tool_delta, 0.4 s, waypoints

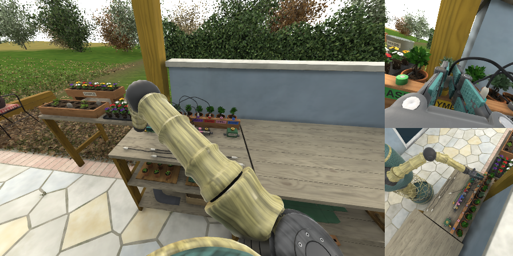R -327 483 958, 14 -3 99, 99 0 -14, 12. Base. Head -36 35. Camera 616, 0 57 82, 100 0 0

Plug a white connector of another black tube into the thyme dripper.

R485500501500492500488 B500500500
